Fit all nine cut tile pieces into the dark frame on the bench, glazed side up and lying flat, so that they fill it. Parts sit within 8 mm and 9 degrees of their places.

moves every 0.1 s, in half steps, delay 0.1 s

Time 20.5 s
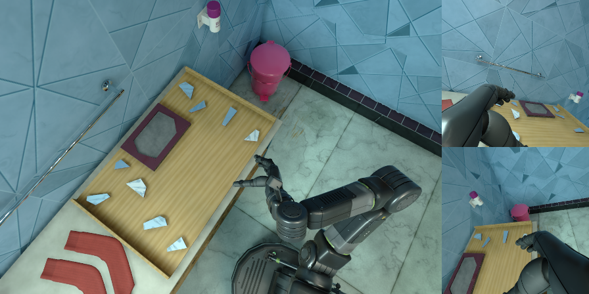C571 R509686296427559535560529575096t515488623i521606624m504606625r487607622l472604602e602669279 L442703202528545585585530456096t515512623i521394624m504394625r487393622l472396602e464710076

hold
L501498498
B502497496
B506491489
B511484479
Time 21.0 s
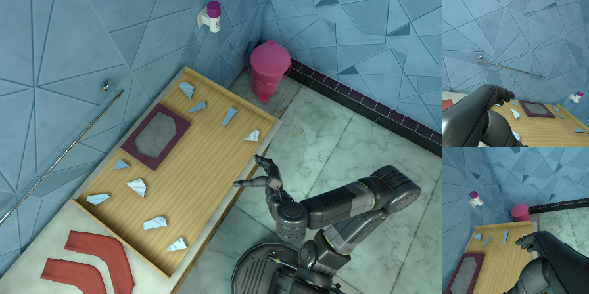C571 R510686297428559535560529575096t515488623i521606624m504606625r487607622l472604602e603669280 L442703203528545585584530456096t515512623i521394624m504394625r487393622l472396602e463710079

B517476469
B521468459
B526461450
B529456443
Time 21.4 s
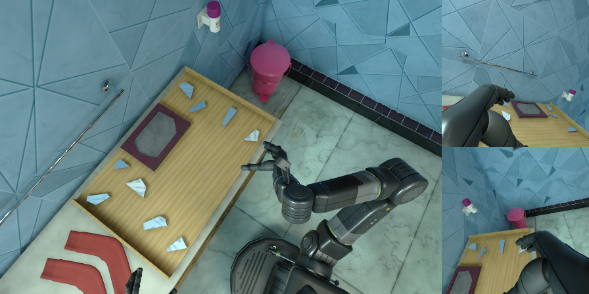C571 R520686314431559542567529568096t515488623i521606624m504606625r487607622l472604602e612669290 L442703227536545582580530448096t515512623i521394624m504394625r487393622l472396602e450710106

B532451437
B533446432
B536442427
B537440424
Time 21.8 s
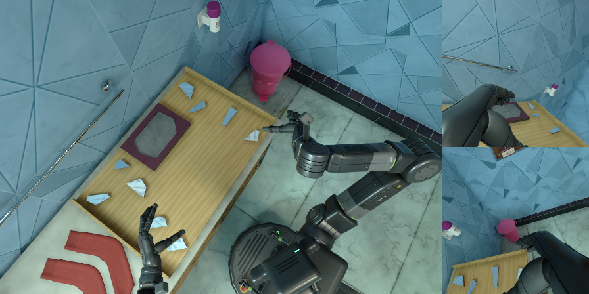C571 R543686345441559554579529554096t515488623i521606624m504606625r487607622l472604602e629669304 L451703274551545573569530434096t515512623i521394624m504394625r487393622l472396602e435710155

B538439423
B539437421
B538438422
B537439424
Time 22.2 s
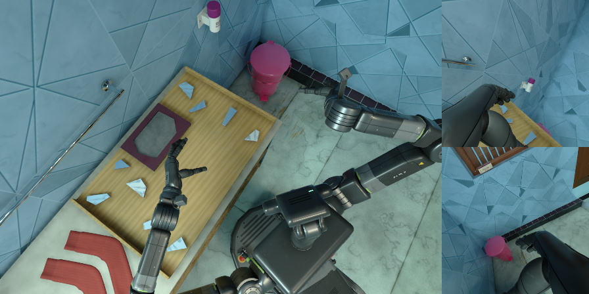C571 R578686375454559566589529536096t515488623i521606624m504606625r487607622l472604602e653669316 L472703327566545560552530420096t515512623i521394624m504394625r487393622l472396602e430710214

B535443428
B534447432
B531452439
B528457445
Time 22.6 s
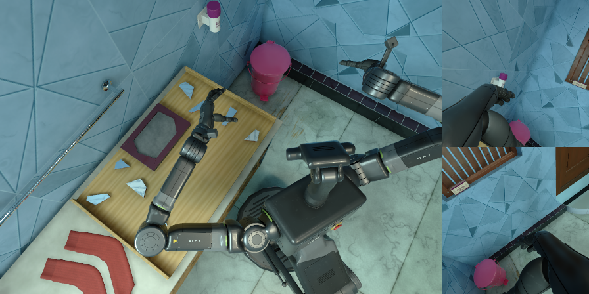C571 R612687394467559573594529519096t515488623i521606624m504606625r487607622l472604602e671669321 L499703366576545547536530412096t515512623i521394624m504394625r487393622l472396602e435710255

B523463453
B520470460
R499496494 B515477471
B510485481
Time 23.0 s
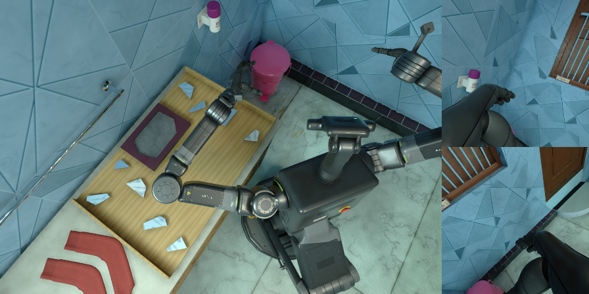C571 R642687404478559577595530504096t515488623i521606624m504606625r487607622l472604602e690669322 L527703394582545534522530407096t515512623i521394624m504394625r487393622l472396602e446710296

B505493490
hold
hold
hold
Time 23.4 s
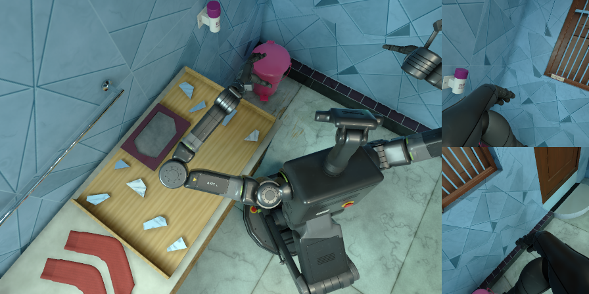C571 R647686405481559578596529501096t515488623i521606624m504606625r487607622l472604602e692669322 L531703398583545532520530407096t515512623i521394624m504394625r487393622l472396602e448710300

hold
hold
hold
hold
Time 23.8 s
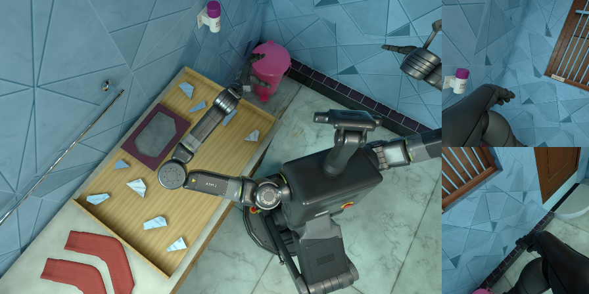C571 R647686405481559578596529501096t515488623i521606624m504606625r487607622l472604602e692669323 L531703398583545532520530407096t515512623i521394624m504394625r487393622l472396602e448710300

hold
hold
Li499500500m500510500r500504501
Li497500500m500534493r500524499l501512505
Li495500500m501555471r501558481l504543504
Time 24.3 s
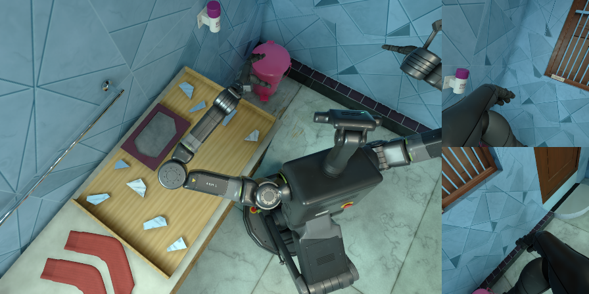C571 R647686405481559578596529501096t515488623i521606624m504606625r487607622l472604602e692669323 L531703397583545532520530407096t515512623i520394624m504407625r487400622l472398604e448710300

Li495500500m502550457r502560455l507563481
Lm502528461r503539449l506551456
Lm501508479r502511464l503524457
Lm501503492l500502474
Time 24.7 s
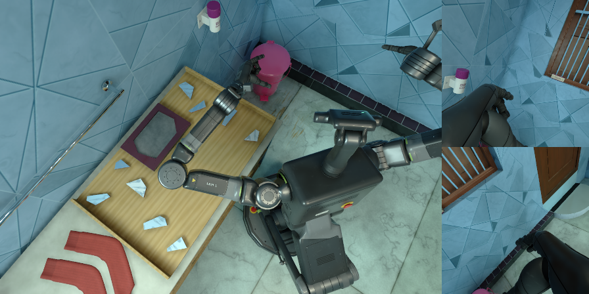C571 R647686405481559578596529502096t515488623i521606624m504606625r487607622l472604602e692669323 L531703397583545532520530407072t515512623i515395624m506456580r490460572l479463569e448710300

Lm500500494r500500495l500499494
Ll501500498
Ll501500498
Lr500500499l501500498
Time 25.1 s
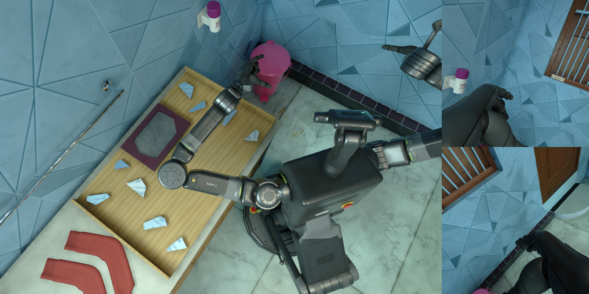C571 R647686405481559578596529501096t515488623i521606624m504606625r487607622l472604602e692669323 L531703397583545532520530407072t515512623i515395624m506456574r490460567l479462561e448710300

hold
Ll500499499
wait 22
L499504497499506502500t500495502i500510502
L499510494499512502500t500490502i500516502
L497518491496520502500t500489501i500516501
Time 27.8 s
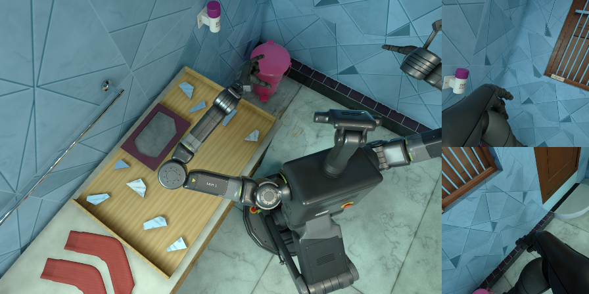C571 R647686405481559578596529502096t515488623i521606624m504606625r487607622l472604602e692669323 L531703397584546530517530406067t515510624i515400625m506456574r490460566l479461560e448711300

L496524488495526504500t500488500i500511500
L497530483495534507500t500490500i500504500
L498534482495538507500t500498500i500504500
L498534482495540507500t500488500i501515499m500500498r500500498l500500498
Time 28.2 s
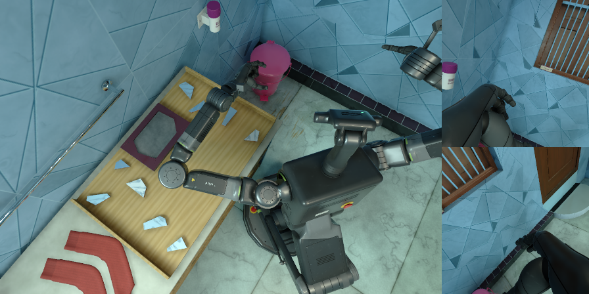C571 R647686405481559578596529502096t515488623i521606624m504606625r487607622l472604602e692669323 L530709394586549512498527404046t515496625i515414626m506456574r490460566l479461560e447719303

L498534482495542507500t500497500i500501500m500501500r500499500l500501500
L499534480498542506500t500490500i500506500m500501500r500500499l500500499
L499536480498542506500t500502499i499492500m500500501r500500501l500500501e509520533
L499536480497540508500t500502500
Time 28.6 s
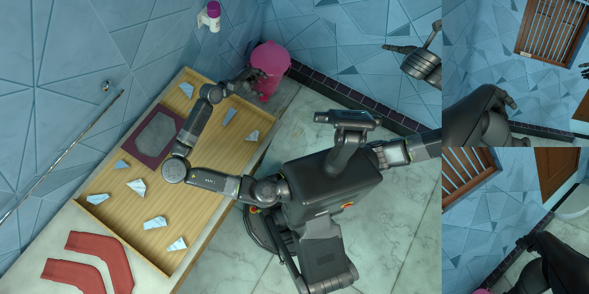C571 R647686405481559578596529502096t515488623i521606624m504606625r487607622l472604602e692669323 L530717389584553486469524408035t515489625i515420626m506457574r490460565l479461559e449725309

L501536481499540509500
L502536480499540509500
L501538481499540509500i500499500
L499536480500540510500
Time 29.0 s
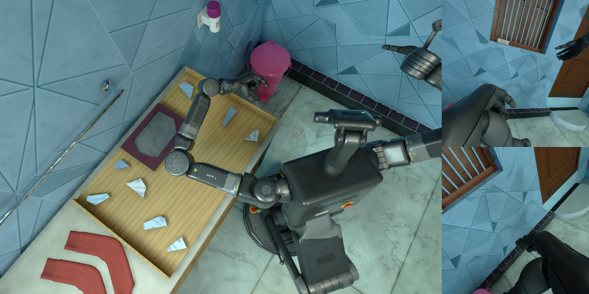C571 R647686405481559578596529501096t515488623i521606624m504606625r487607622l472604602e692669323 L529724385575556465447520418041t515492625i515415625m506456574r490460566l478461559e451727315

L502536480500540510500
L503536478500540510500
L503536478502540508500e520504541
L500538478502540508500e522504539
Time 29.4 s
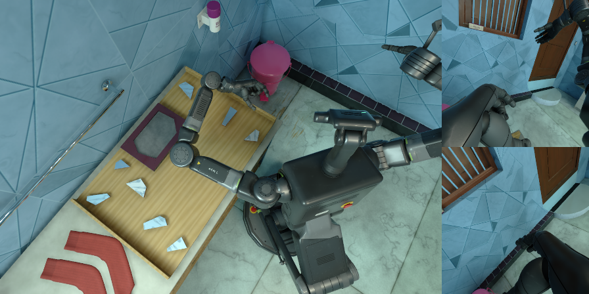C571 R647686405481559578596529501096t515488623i521606624m504606625r487607622l472604602e692669323 L529732381559561446425516436042t515492625i515415625m506456574r490460566l478461559e454730323

L502536480502540508500e523504538
L503536478503540509500
L504538476504540508500
L503538475504540508500
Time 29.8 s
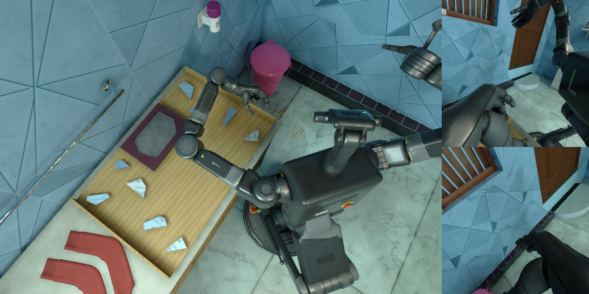C571 R647686405481559578596529501096t515488623i521606624m504606625r487607622l472604602e692669323 L528741375535565432408511463042t515492625i515414625m506456574r490460566l478461559e460732333

L502538477504540508500
L502538477507540507500
L503538475505540506500
L504538473505540506500e522506525
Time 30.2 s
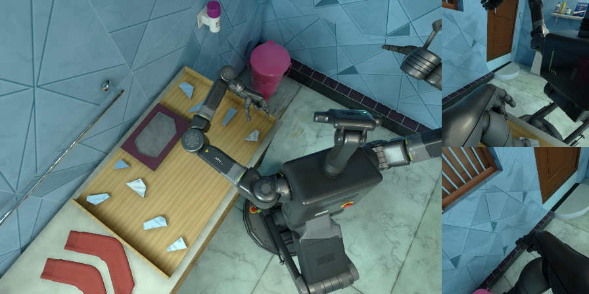C571 R647686405481559578596529501096t515488623i521606624m504606625r487607622l472604602e692669322 L528749371512569428401508491042t515492625i515414625m506456574r490460566l478461559e465734339

L503540475508540506500e523504526
L501538474508540506500e521508522
L501540474507540505500e521512519
L503538475508536503500e517512517
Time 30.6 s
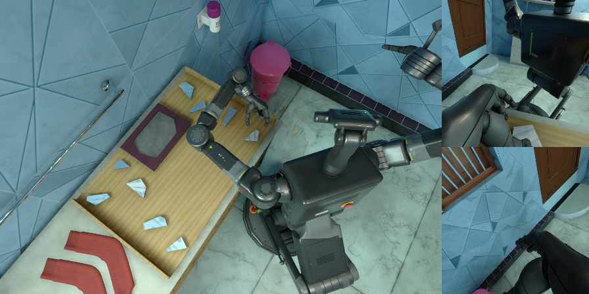C571 R647686405481559578596529501096t515488623i521606624m504606625r487607622l472604602e692669322 L527758366488572431402503520042t515492625i515414625m506456574r490460566l478461559e469736343

L502534480506532502500e514502512
L500528483506524502500e509494508
L499522487503516502500e504490505
L500512493502508501500
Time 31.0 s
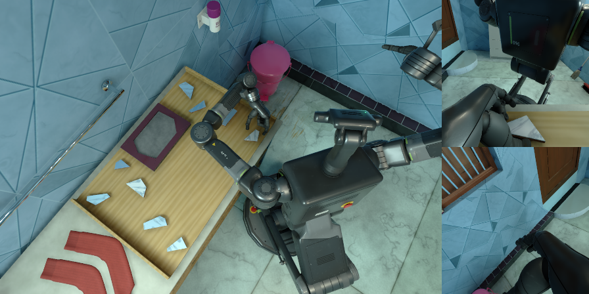C571 R647686405481559578596529501096t515488623i521606624m504606625r487607622l472604602e692669322 L527765362474574438408500540042t515492625i515414625m506456574r490460566l478461559e471736345

hold
hold
L499498497
hold
hold
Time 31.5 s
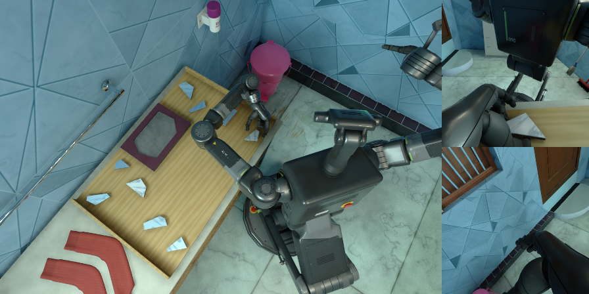C571 R647686405481559578596529501096t515488623i521606624m504606625r487607622l472604602e692669323 L527766362472574439409500542042t515492625i515414625m506456574r490460566l478461559e471736345

hold
L498498496
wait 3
L499500497t499501500i500501500
L498504499t500495500i501507500r500500499
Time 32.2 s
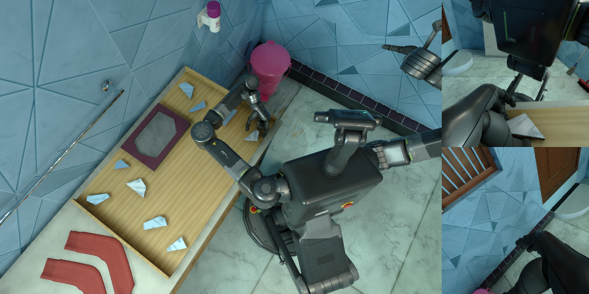C571 R647686405481559578596529501096t515488623i521606624m504606625r487607622l472604602e692669322 L527766362472574439409500542042t515492625i515414625m506456574r490460566l478461559e471736345

L498510499501498498500t500499500i500502500r500500501
L497512501t500497500i500504500r499500500
L498510499t500500499i500498500r500500501
L498510499502500501500
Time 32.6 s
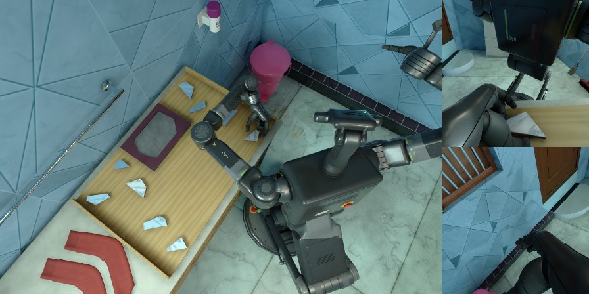C571 R647686405481559578596529501096t515488623i521606624m504606625r487607622l472604602e692669323 L527768362473574439409501541037t515490625i515419625m506456574r490460566l478461559e471737345

L499510497i500498500
L499508497
L499506497
L498506499
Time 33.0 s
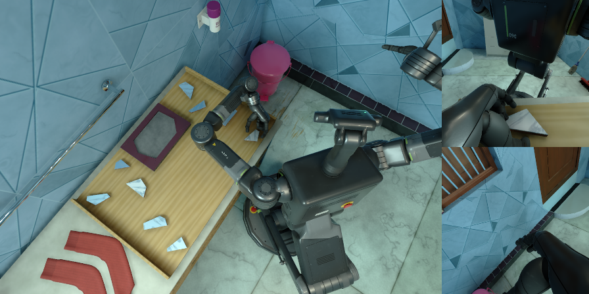C571 R647686405481559578596529501096t515488623i521606624m504606625r487607622l472604602e692669323 L527770362473575439409500541038t515490624i515417625m506456574r490460566l478461560e471738344

L498504499
L501504498t500500501
L501502498
L499498497
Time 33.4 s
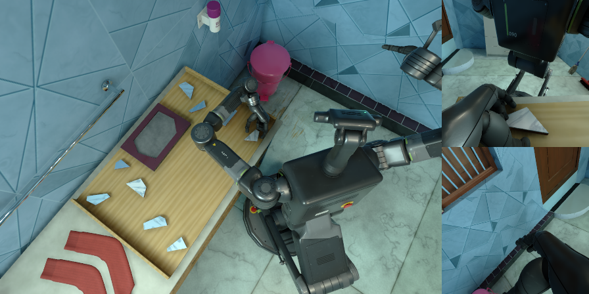C571 R647686405481559578596529501096t515488623i521606624m504606625r487607622l472604602e692669322 L527771362473575439409500541039t516490624i515417625m506456574r490460566l478461560e471738345

Lt499499500
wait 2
Lt499499500
hold
Li500501500
Lt499496500i500505500
L498500499501502498500e499492502
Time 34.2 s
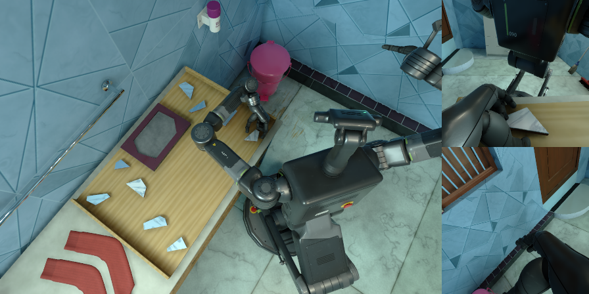C571 R647686405481559578596529501096t515488623i521606624m504606625r487607622l472604602e692669323 L527771362473575439409500541037t516489625i515418625m506456574r490460566l478461560e471738344

Li500505500e501486503
L501500498498500499500t499496500i500505500
Li500505500e501490503
L499500497t499496500i500505500
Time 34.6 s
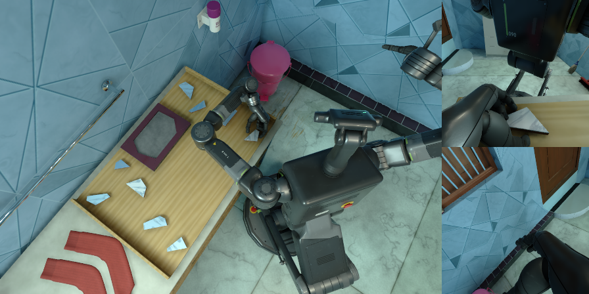C571 R647686405481559578596529501096t515488623i521606624m504606625r487607622l472604602e692669323 L527771362473574439409500541031t516487625i515425625m506456574r490460566l478461560e471736345

Li500505500
L499500497500500500500t499495500i500505500
L499500497t499495500i500505500
Lt499495500i500505500
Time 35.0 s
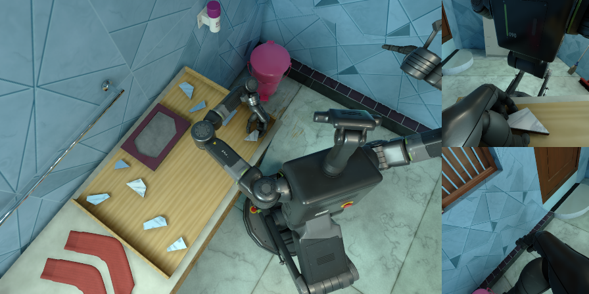C571 R647686405481559578596529501096t515488623i521606624m504606625r487607622l472604602e692669323 L527771362472574439409500541025t517483625i515429626m506456574r490460566l478461560e471735345

Lt498494500i499505500
Lt498494500i499506500
L497492498t499494500i500506500
L497484498t499495499i500506499r500500499
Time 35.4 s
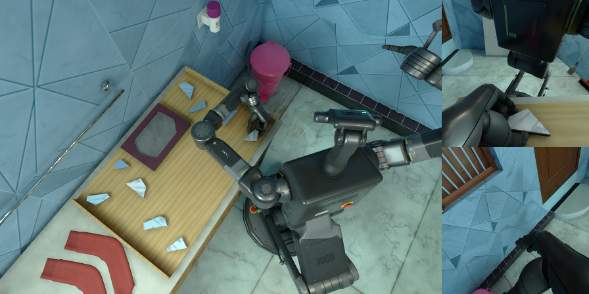C571 R647686405481559578596529501096t515488623i521606624m504606625r487607622l472604602e692669323 L527771362473574439409500541020t516479625i515432626m506456574r490460566l478461560e471735345

L491478499500492500500t501490498i502510497m500500498r500500497l501500498
L483476500499484502500t501490497i502511496m500500497
L470476501497472501500t501493498i501507498m500500497r500500497l501500497
L459480503496466502500t501492498m500500497r500500497
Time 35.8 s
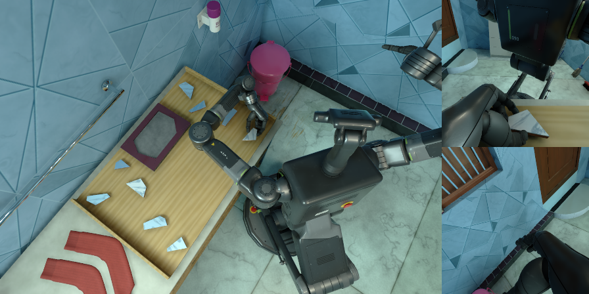C571 R647686405481559578596529501096t515488623i521606624m504606625r487607622l472604602e692669323 L524767362477574437406500535019t515479625i516434625m506456572r490460564l479461558e469734343

L454484503494460501500t501490498i501507498m500500497r500500497l500500498
L456486504494460501500t501489498i501509498m500500497r500500497l500500498
L456488504496460499500t501488498i501511497m500500497r500500497l500499498e464492451
L454490503496460499500t501487498i501513497m500500497l501499498e465490449
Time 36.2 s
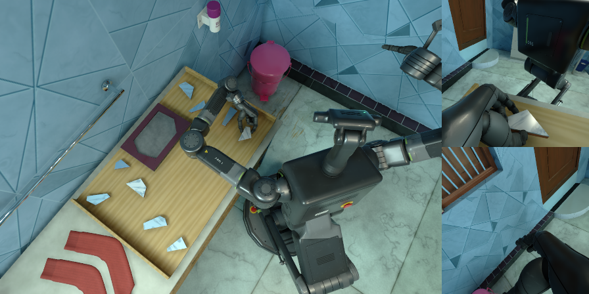C571 R647686405481559578596529502096t515488623i521606624m504606625r487607622l472604602e692669322 L515764363497571430400501504019t516478624i515433625m506456568r490460560l479461555e460733332

L454492503497460501500t502485497i502514496m500500497r500499497l501499498e469500447
L456492501496460499500m500500497l500499498
L457492502496462499500
L456494501496460499500t501485497i502514496m500499498r499499499l500499498
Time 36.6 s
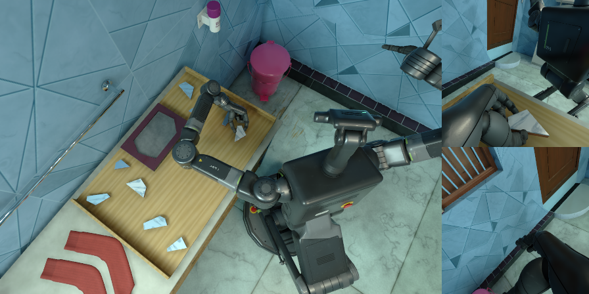C571 R647686405481559578596529502096t515488623i521606624m504606625r487607622l472604602e692669323 L507763364518569430403501476018t516478624i515434625m506456564r491459557l479459552e453733321

L456494501496460499500r499499499l500499499
L456494501496460499500t501486497i502513497
L458492500498462499500t500491498i501509498r500499499
L457494499498460499500t500493499i501506499
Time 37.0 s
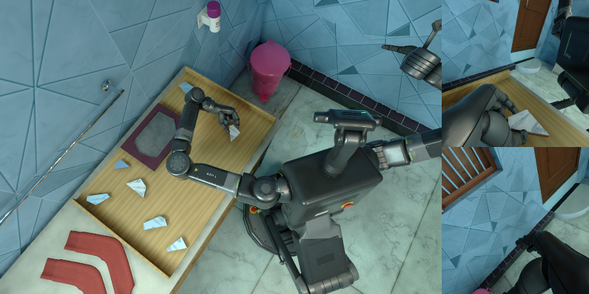C571 R647686405481559578596529502096t515488623i521606624m504606625r487607622l472604602e692669323 L500762365535567434412500453019t516478624i515434625m506455563r490458557l478458551e450733313

L457494499497460498500m500500501r500499500
L457494499497460498500r500500501l500501501
L458494500498460499500t501493499m500500502
L460494499498460499500
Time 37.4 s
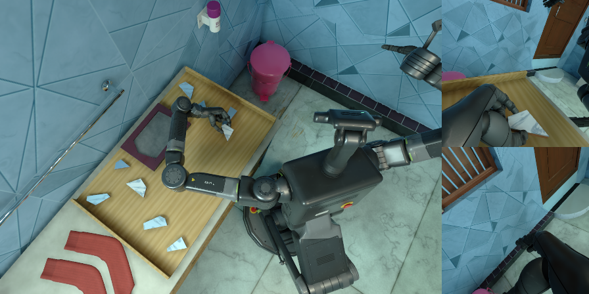C571 R647686405481559578596529502096t515488623i521606624m504606625r487607622l472604602e692669323 L490761366555565448431500427019t516478625i515433626m506455564r490458557l478459552e446732298

L458496498498460499500
L458496498498460499500
L458496498499460497500
L461496497499460497500
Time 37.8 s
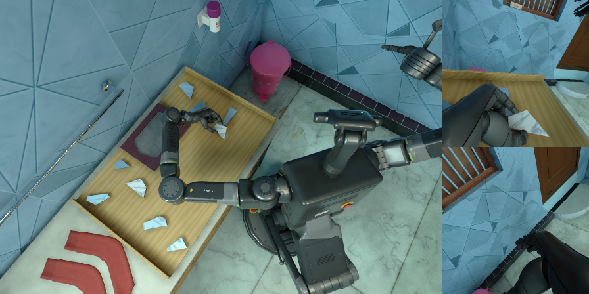C571 R647686405481559578596529502096t515488623i521606624m504606625r487607622l472604602e692669323 L483761366567564463451500413019t516478625i515433626m506455565r490458557l478459552e445731289

L472496498500472500500
L488496499500486500500
hold
hold
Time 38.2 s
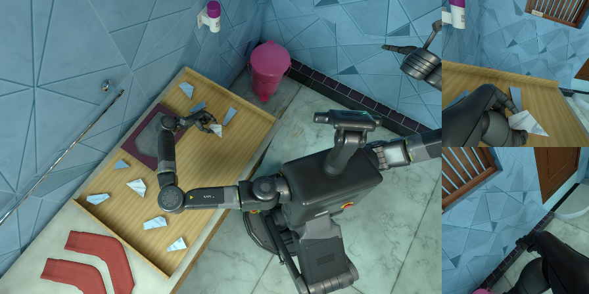C571 R647686405481559578596529502096t515488623i521606624m504606625r487607622l472604602e692669323 L478760366573563474467500406019t516478625i515433626m506455565r490458557l478459552e445730280

hold
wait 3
L503496502
hold
hold
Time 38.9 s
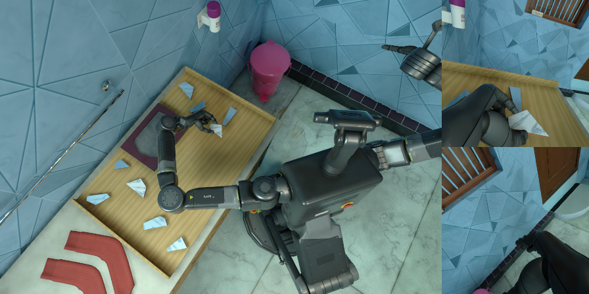C571 R647686405481559578596529502096t515488623i521606624m504606625r487607622l472604602e692669323 L479760366573563474466500406019t516478625i515433626m506455565r490458557l478459552e445730281

L501498498
hold
L497498498500496500500
L481498499500482500500
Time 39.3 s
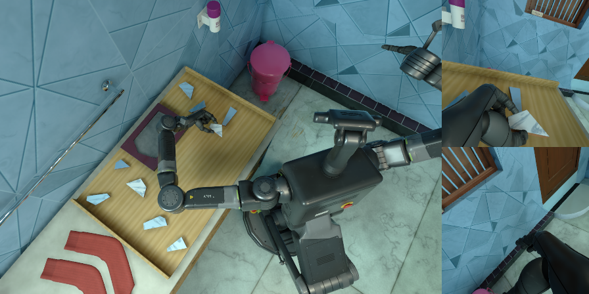C571 R647686405481559578596529502096t515488623i521606624m504606625r487607622l472604602e692669323 L479760367573563474467500406019t516478625i515433626m506455565r490458557l478459552e445730281

L467496499500468500500
L461496497498460499500
L461496497498460499500
L461496497500458500500
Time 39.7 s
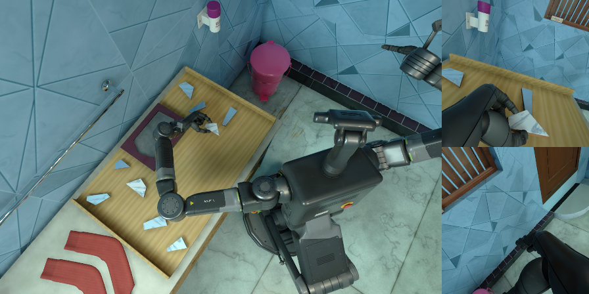C571 R646686405481559578596529502096t515488623i521606624m504606625r487607622l472604602e692669323 L472760367577563490488500401019t516478625i515433626m506455565r490458557l478459552e446729274

L462496498502460501500
L462496498500460500500
L462498498500460500500
L464498499500460500500e512492457
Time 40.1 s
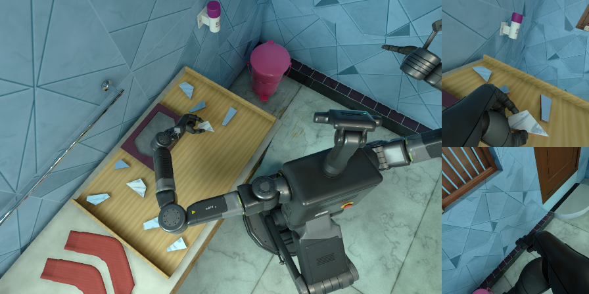C571 R647686405481559578596529502096t515488623i521606624m504606625r487607622l472604602e692669323 L463760368576563516520500402019t516478625i515433626m506455565r490458557l478459552e449725261

L464496499500460500500e513496460
L464496499500460500500
L464496499499460502500
L466498501499460502500
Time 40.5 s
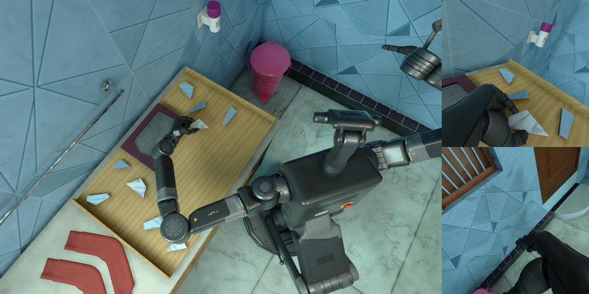C571 R647686404481559578596529501096t515488623i521606624m504606625r487607622l472604602e692669323 L456759368570563534544500410019t516478625i515433626m506455565r490458557l478459552e451724255

L466498501499460502500
L464498499499460502500
L466498501498460503500
L466498501498458503500
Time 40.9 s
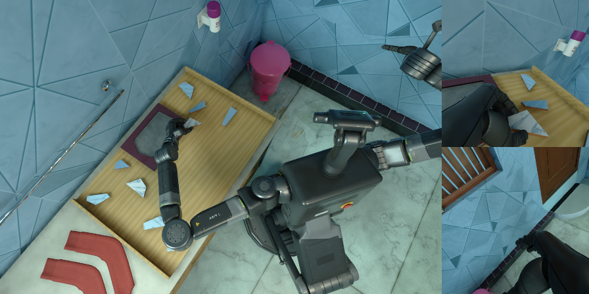C571 R647686404481559578596529502096t515488623i521606624m504606625r487607622l472604602e692669323 L448760369557564551567500426019t516478625i515433626m506455565r490458557l478459552e453721250

L467498502499458502500e504482498
L467498502497460501500
L466498503497460501500
L463500504497460501500
